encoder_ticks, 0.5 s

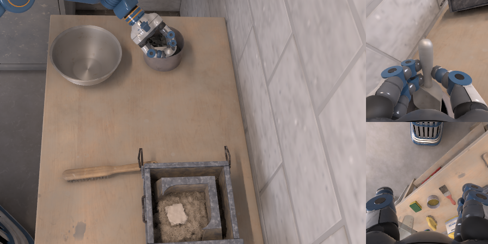R joints -25 35 8 94 -24 64 -45, 447 25 1197, 0 0 -100, 0 100 0, 115, tips 0 -72 116, 15 70 117, -15 70 117. L joints 91 64 33 41 38 52 -46, 326 801 1025, 87 10 -48, -13 -89 -44, 11, tips 0 18 116, 15 -17 118, -15 -15 117. Torso joints 316. Camera 851 60 2134, -25 45 -86, 76 64 12
1763,2451,2134,3114,1777,2779,1531,115,0,-72,116,15,70,117,-15,70,117,3080,2782,2419,2517,2475,2644,1527,11,0,18,116,15,-17,118,-15,-15,117,316

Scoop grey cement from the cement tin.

1763,2451,2134,3114,1777,2778,1531,115,0,-72,116,15,70,117,-15,70,117,3081,2780,2419,2518,2475,2643,1526,0,0,3,107,15,-2,109,-16,-5,111,316
